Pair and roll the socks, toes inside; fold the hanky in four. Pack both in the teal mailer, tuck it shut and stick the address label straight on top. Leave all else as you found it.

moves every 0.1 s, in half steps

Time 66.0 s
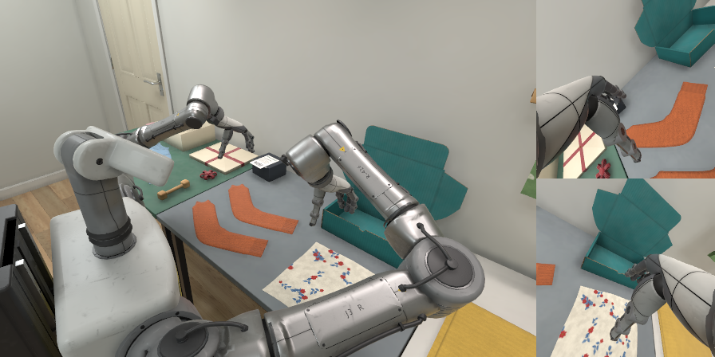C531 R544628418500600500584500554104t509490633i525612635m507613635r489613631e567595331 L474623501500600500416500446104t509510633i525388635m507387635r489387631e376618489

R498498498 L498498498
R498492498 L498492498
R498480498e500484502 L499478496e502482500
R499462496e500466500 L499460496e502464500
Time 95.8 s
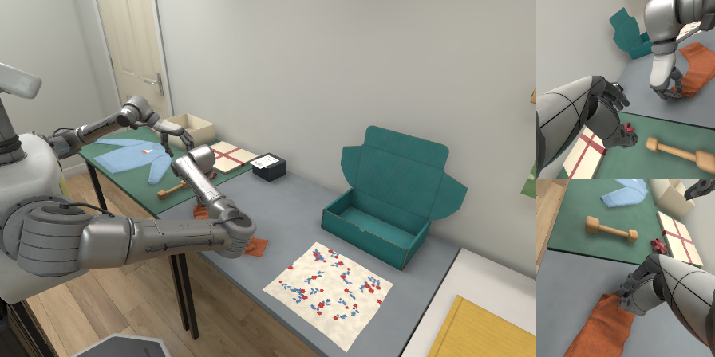C531 R439674495505599485472515595001t517539634i525554635m506557635r489553632e480636399 L413639530518598500402518499056t513486634i524414635m507413635r489413632e300629526

R510474457561500520500t501505500m500495500
R510480457557500519500t501506500m500495500
R510486455556500517500t501507500
R511490453552500516500
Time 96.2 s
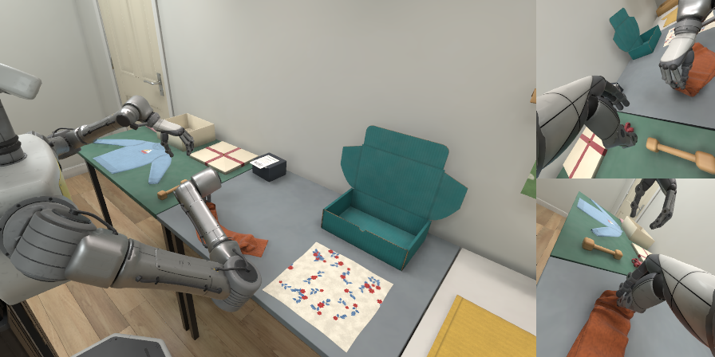C531 R440669488492596526473472592000t517540636i526553635m507554637r489551632e482654373 L413639530518598500402518499056t513486634i524414635m507413635r489413632e299629526

R511494451548500515500t502516495i497494498m499494497
R511500453542500512500t503528488i496487495m499490495
R510506455537500510500t505537482i494482492m499487493
R510510457531500509500t504535483
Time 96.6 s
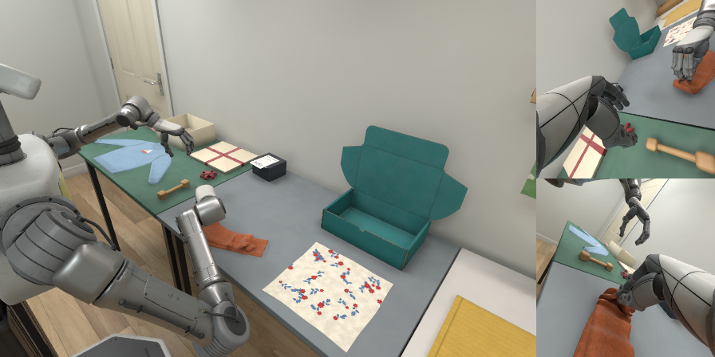C531 R442669480484583553476444580000t518545634i526550634m507555637r489551632e475666351 L413638530518598500402518499056t513486634i524414635m507413635r489413632e299629526

R509512461525500508500t504533484
R508514465517500506500t504533484
R507518471511500505500t504533484
R505520477t504533484
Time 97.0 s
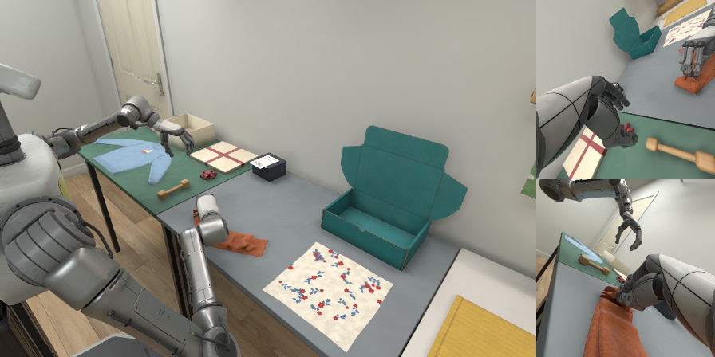C531 R444671474481575564479433571000t518545635i526551635m509554637r489551632e471668339 L413638530518598500402518499056t513486634i524414635m507413635r489413632e299629526

R504516484t504533484
Rt504533484
Rt504533484
R498498498t504533484
Rt504533484
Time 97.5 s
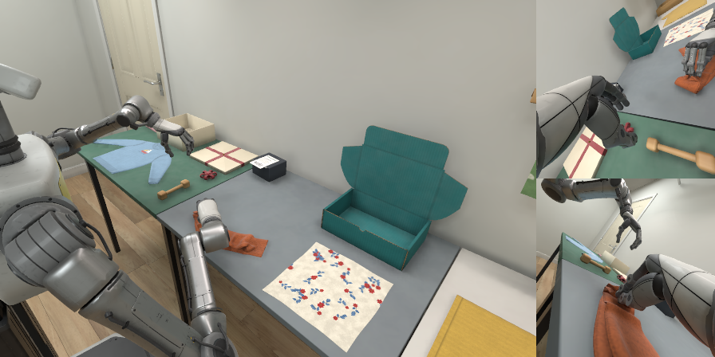C531 R445674472481574564479433571000t518545635i526551635m509555637r489551632e471668337 L413639530517598500402517499056t513486634i524414635m507413635r489413632e300629526

Rt504533484
Rt504533484
Rt504533484
Rt504532484
R498492502t501518491i496494497m498497496r500508501
R497486503t498492499i499514501m498515499r500520501
R501480496t496477500i500530501m499530500r500530501
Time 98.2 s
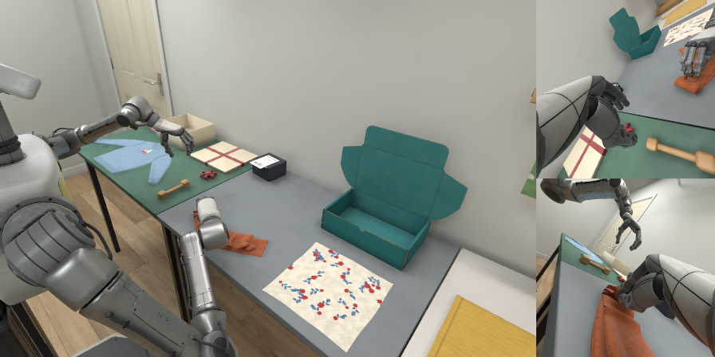C531 R444672473481574564479433571000t518544633i525557635m507562636r489564633e471668338 L413638530517598500402517499056t513486634i524414635m507413635r489413632e300629526

R503478486t495470500i501526501m499524499r500523500
R506472475i499520500m499514499r500511499
R507464469t498489500i499509499m499506499r500507498
R510456467m500503500
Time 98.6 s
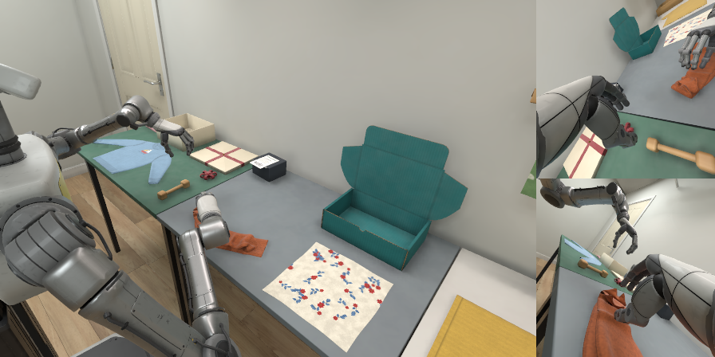C531 R446666468481574564479433571050t513517634i525583636m506583635r489583631e473666334 L413638530517598500402517499056t513486634i524414635m507413635r489413632e300629526

R506454475497500497500
R501462496473500492500
R493474521448500486500
R490482537435500481500
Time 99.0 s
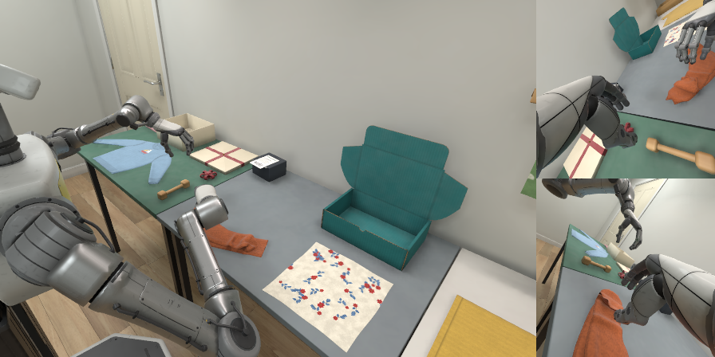C531 R446660468486588545475453585052t513517634i525585635m507584635r489585631e482657341 L413638530517598500402517499056t513486634i524414635m507413635r489413632e299629526

R487486540433500478500
R485488546431500478500
R481494555431500480500
R478504571431500480500
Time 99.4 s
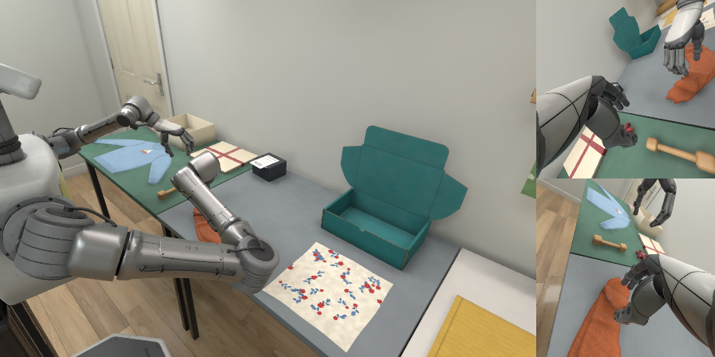C531 R444660476498600503472496596052t513517634i525585635m507584635r489585631e493634375 L413638530517598500402517499056t513486634i524414635m507413635r489413632e300629526

R476512577437498479500
R482506551460498487500
R492500517
hold
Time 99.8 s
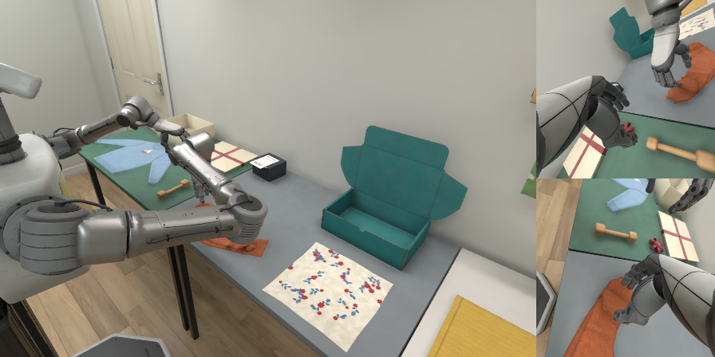C531 R440661485508596472472529592052t513517634i525585635m507584635r489585631e487620400 L413639531517598500402517499056t513486634i524414635m507413635r489413632e300629526

hold
hold
hold
hold
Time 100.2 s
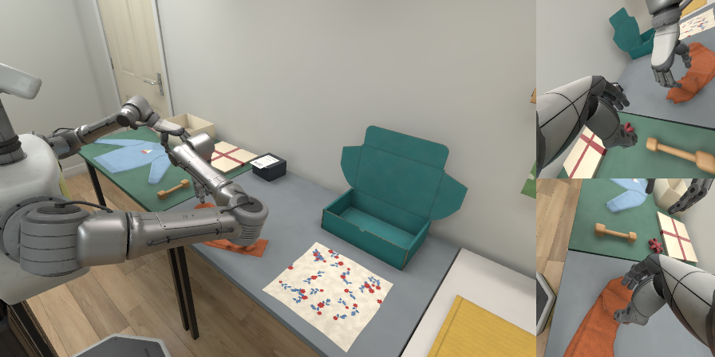C531 R441661485508596473472528592052t513517634i525585635m507584635r489585631e487621399 L413639530517598500402517499056t513486634i524414635m507413635r489413632e299629526

R498498500
hold
hold
hold
R493506523508500502500t500499500i500501500m500501500r500501500
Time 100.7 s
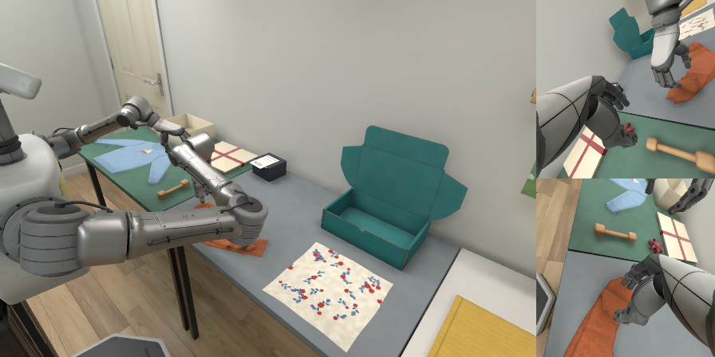C531 R440661485507596473472528592052t513517634i525585635m507584635r489585631e487621400 L413638530517598500402517499056t513486634i524414635m507413635r489413632e300629526

R487514548516500504500t499496500i500504500m500505500r500504500
R482518561519500504500t499495500i500505500r500505500
R482516560519500504500
R488510536514500503500
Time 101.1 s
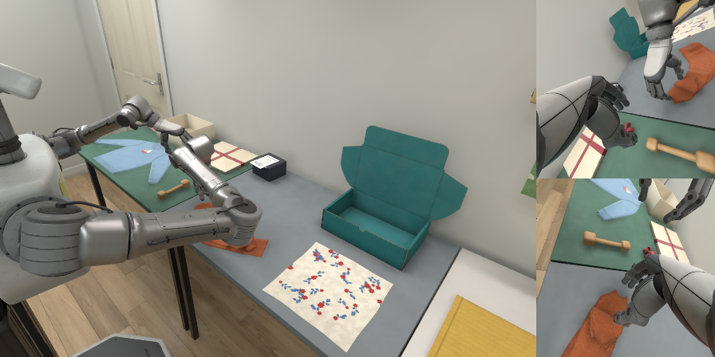C531 R437665497505599484472517594060t512512634i525589635m507589635r489590631e482625404 L413639530517598500402517499056t513486634i524414635m507413635r489413632e300629526

R495502511
hold
hold
hold
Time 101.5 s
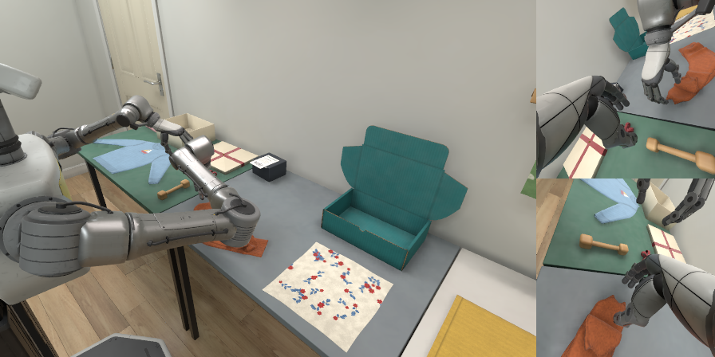C531 R437665499504599487472514595061t512512634i525590635m507589635r489590631e482626404 L413638530517598500402517499056t513486634i524414635m507413635r489413632e300629526

hold
hold
R501498496
hold
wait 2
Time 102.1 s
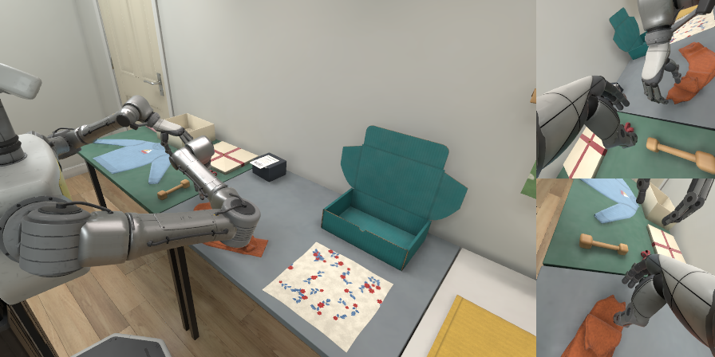C531 R437665499504599487472514595061t512512634i525590635m507589635r489590631e482626404 L413638530517598500402517499056t513486634i524414635m507413635r489413632e300629526

R499516496504500501500t501504500i500496500m500496500r500496500
R499536496506500501500t501505500i500495500m500495500r500495500
R501546496506500501500t501505500i500495500m500495500r500495500
R500540498506500501500t501504500i500495500m500495500r500495500
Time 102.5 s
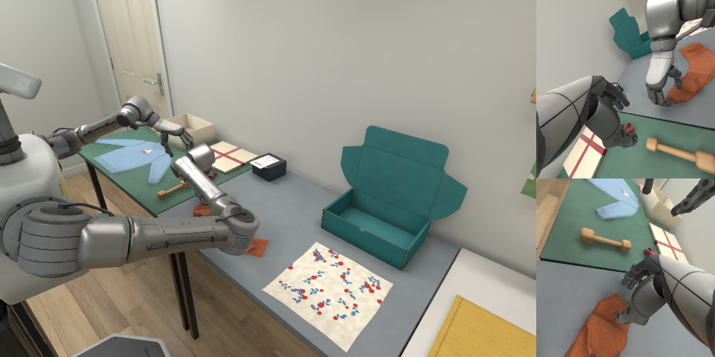C531 R437671499503599490471511595053t513516634i525585635m507585636r489586631e481631402 L413638530517598500402517499056t513486634i524414635m507413635r489413632e300629526

R499534496t501504500i500495500m500495500r500495500
R499524496t501504500i500495500m500495500r500495500
R499512494t501504500i500495500m500495500r500495500
R502502492500500500500t501504500i500495500m500495500r500496500
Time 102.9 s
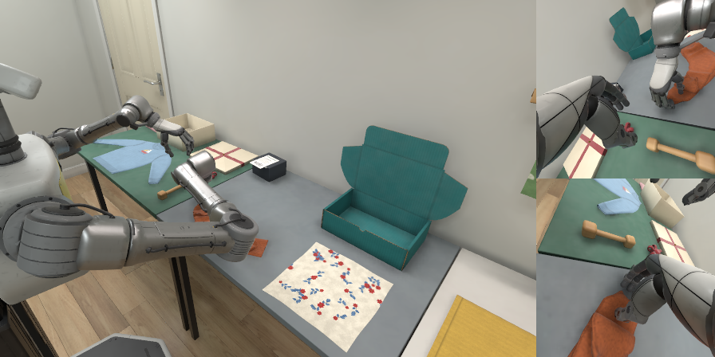C531 R437677499503600491471510595042t514521634i525579635m507579635r489580631e481635400 L413638530517598500402517499056t513486634i524414635m507413635r489413632e300629526

R502498490498500500500t501505500i500495500m500495500r500496500
R502498490496500499500t501505500i500495500m500495500r500496500
R502498492496500499500t501505500i500495500m500495500r500496500
R502498492496500499500t501505500i500495500m500495500r500496500
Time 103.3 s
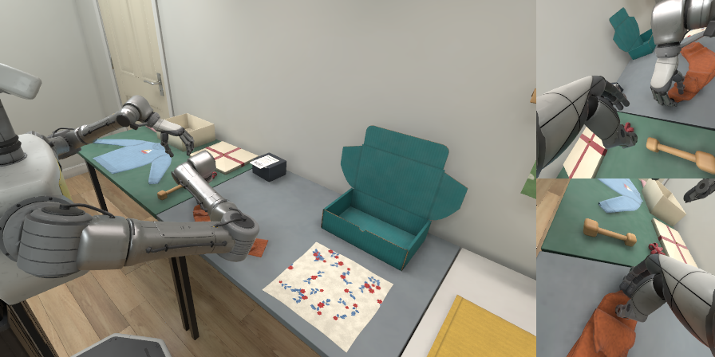C531 R437677497503599489471512595029t515527634i525572635m507572636r489574631e481634400 L413638530517598500402517499056t513486634i524414635m507413635r489413632e300629526

R502498492496500499500t501505500i500495500m500494500r500496500
R500498492494500499500t501505500i500495500m500494500r500496500
R500498492494500499500t501505500i500495500m500494500r500496500
R500498492493500496500t501505500i500495500m500494500r500496500
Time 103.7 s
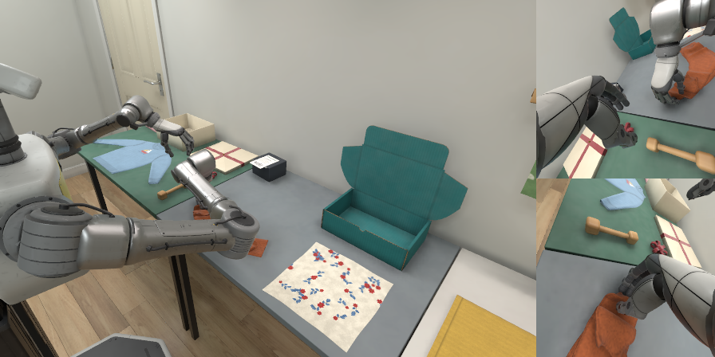C531 R438677496504599485472516595017t516533634i525566635m507565636r489570631e481633400 L413638530517598500402517499056t513486634i524414635m507413635r489413632e300629526

R502498492491500496500t501505500i500495500m500494500r500496500
R501498494488500497500t501505500i500495500m500494500r500496500
R501498494486500497500t501505500i500495500m500494500r500496500e495478521
R499498494485500494500t501505500i500495500m500494500r500496500
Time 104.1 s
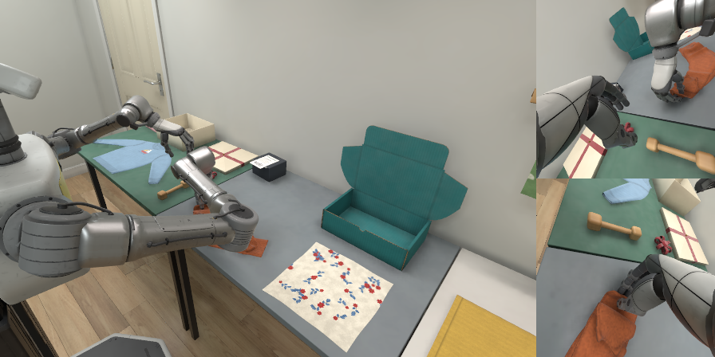C531 R438677495506597477472524593006t516538634i525561636m507558636r489565631e481630403 L413638530517598500402517499056t513486634i524414635m507413635r489413632e300629526

R499500496485500494500t501505500i500494500m500494500r500496500
R501496496t501505500i500494500m500494499r500496500
R503486486515500506500t501506500i500494499r500496500
R507474477544500512500t501508498i499495498r500495500
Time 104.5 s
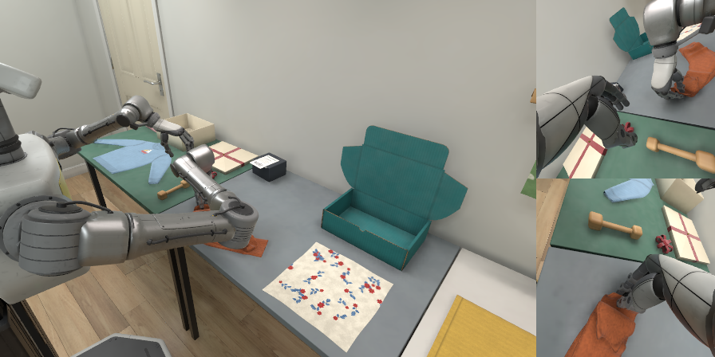C531 R438676494508596475472526592001t516538636i526556636m507555637r489560631e481628404 L413639531518598500402518499056t513486634i524414635m507413635r489413632e300629526

R510468467558502517500t503522492i497488495m499491496r500493500
R509468463560500518500t504534485i495482492m498488494r500492500
R509474461558500517500t505537483i495480491m498486493
R509480461556500517500t505536483
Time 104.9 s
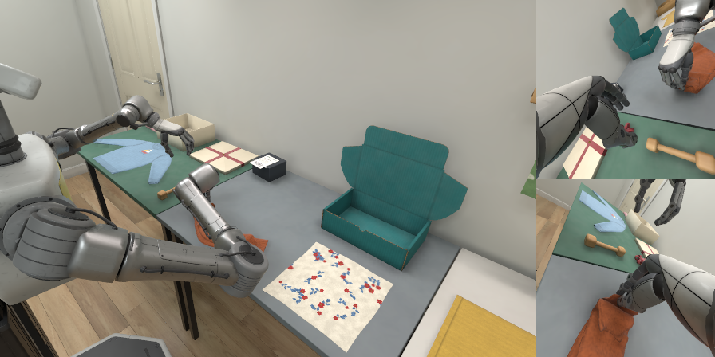C531 R440670488495598520472480594000t517541635i525555636m505553636r489552631e486643380 L413638530518598500402518499056t513486634i524414635m507413635r489413632e299629526

R510486457552500516500t505536483
R510492455548500515500t505535483i496480491
R512496458542500514500t504535483
R511502460539500511500t504535483
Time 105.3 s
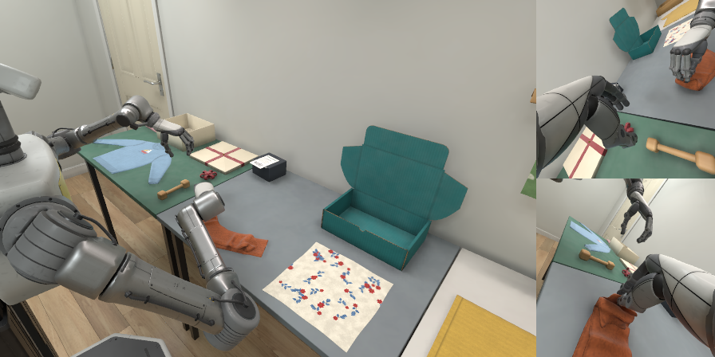C531 R442667481486586549476449582000t517541635i524556636m505552636r489551631e481658357 L413638530518598500402518499056t513486634i524414635m507413635r489413632e299629526

R509506461533500510500t504535483
R509510463527500508500t504535483
R508514467519500506500t504535483
R507516471514500503500t504535483
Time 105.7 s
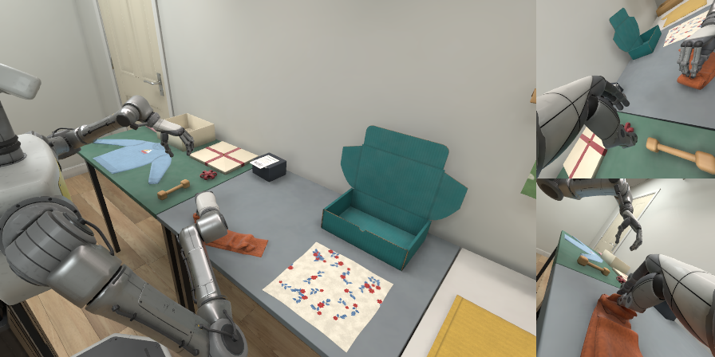C531 R444670475482576563479435573000t517542635i524556636m505552636r489551631e475665342 L413638530518598500402518499056t513486634i524414635m507413635r489413632e299629526

R505518477508500502500t504535483
R504518482t504535483
R502512490t504535483
Rt504535483
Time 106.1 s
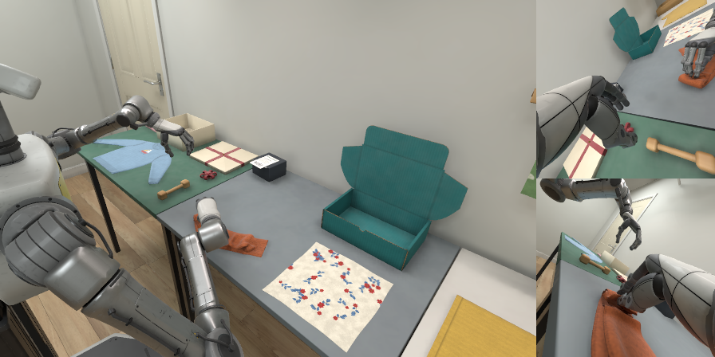C531 R444673472481574564479433571000t517542635i524556636m505552636r489551631e474666337 L413638530517598500402517499056t513486634i524414635m507413635r489413632e299629526

Rt504535483
Rt504535483
Rt504534484m500489494r500501500
R500492500t502521491i498491496m501499497r500509502
R497486503t498495498i501512500m501514500r500522502
R498480498t496476500i500523500m502530501r500531501
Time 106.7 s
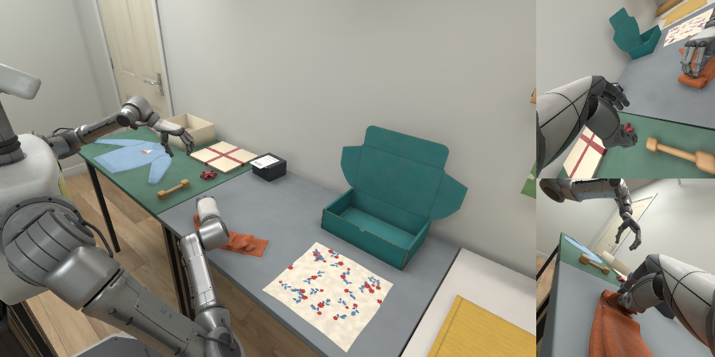C531 R444672473481574564479433571000t517543634i524558636m505555635r489559632e474666338 L413638530517598500402517499056t513486634i524414635m507413635r489413632e300629526

R503478486t495471500i500527499m502529500r500521500
R508470475t496477500r500509498
R507464469t499492499m501508499r500507499
R507456469
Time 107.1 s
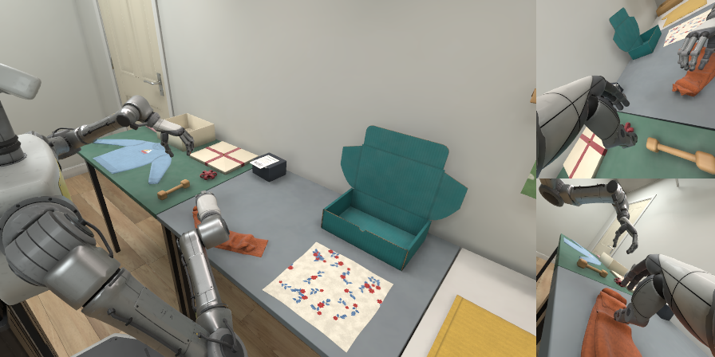C531 R445666469481574564479433571052t513516634i524585635m507584635r489580631e476663335 L413638530517598500402517499056t513486634i524414635m507413635r489413632e299629526

R506454475496500499500t500501500
R501462496473498492500
R493476521448498486500i500499500
R490484535435500481500
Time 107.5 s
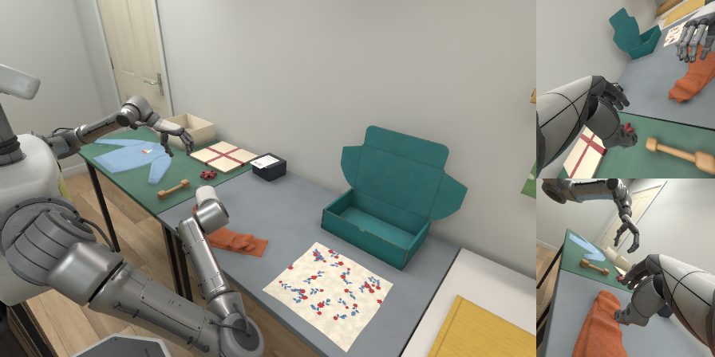C531 R446659468485585550476448582052t513517634i524585635m506585635r489585631e486652342 L413638530517598500402517499056t513486634i524414635m507413635r489413632e299629526

R487488540431500480500
R483492545431500478500
R482496553433500478500
R480506567433500478500
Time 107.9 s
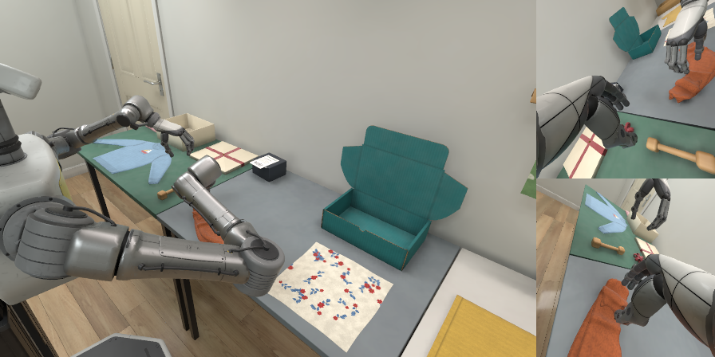C531 R444659475497599510472490595052t513517634i524584635m506585635r489585631e496627375 L413639530517598500402517499056t513486634i524414635m507413635r489413632e300629526

R477510575437500479500
R483506549460500487500
R492498517
R501498496500500500500
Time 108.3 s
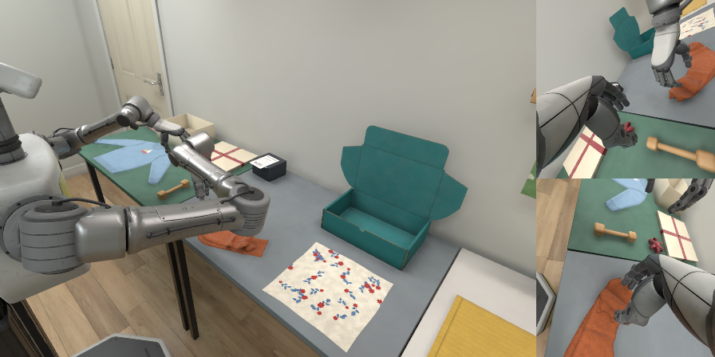C531 R440661485508596473473528592052t513517634i524584635m506585635r489585631e489614399 L413639531517598500402517499056t513486634i524414635m507413635r489413632e300629526

hold
hold
hold
hold
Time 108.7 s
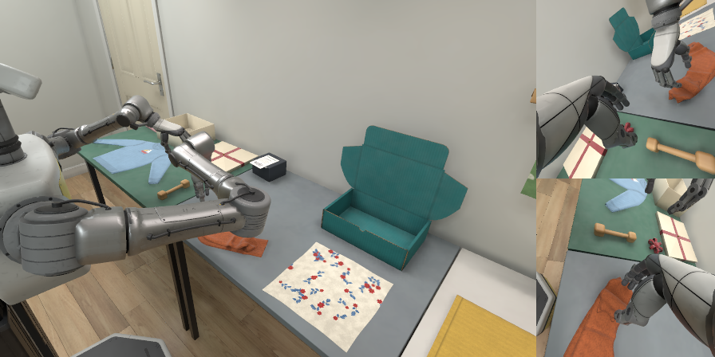C531 R441661485508596473473528592052t513517634i524584635m506585635r489585631e489614400 L413639530517598500402517499056t513486634i524414635m507413635r489413632e299629526

R493502523489500495500t499497500i501504500m500504500r500503500
R484508550479500493500t499495500i501505500m500505500r500505500
R478510569473500492500
R479510565475500492500
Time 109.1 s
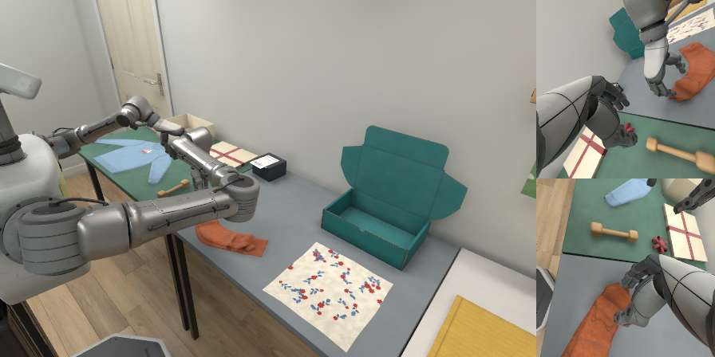C531 R438663494511592461474540588060t512513634i525589635m506589635r489590631e481610413 L413639530517598500402517499056t513486634i524414635m507413635r489413632e299629526

R487504538485500494500
R496500509495500497500
hold
hold
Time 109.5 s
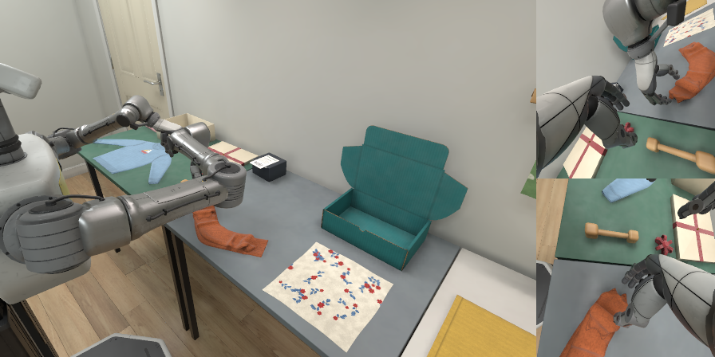C531 R437664498513588454475548584061t512512634i525589635m506590635r489590631e474608420 L413638530517598500402517499056t513486634i524414635m507413635r489413632e300629526

R498516500t500503500i500498500m500498500r500498500
R498536502t501506500i500495500m500495500r500495500
R498542502498500500500
R500538502t501505500i500495500m500495500r500495500
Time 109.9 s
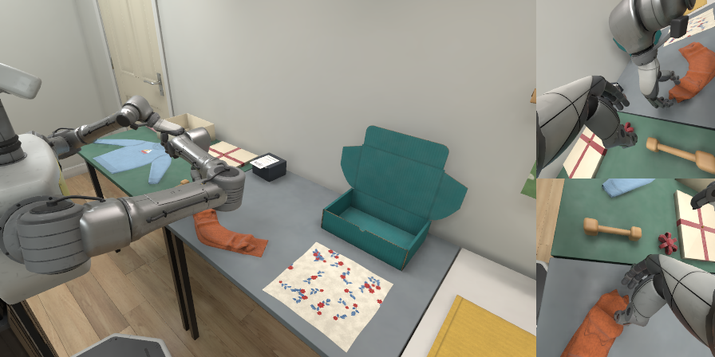C531 R437669499513588454475548584053t513517634i525585635m506586635r489586631e473611420 L413639530517598500402517499056t513486634i524414635m507413635r489413632e299629526

R498528498t501504500i500495500m500495500r500495500
R500520490i500495500m500495500r500495500
R505508477495498497500t501503500i500495500m500495500r500495500
R510504465489500495500t501503500i500495500m500495500r500495500
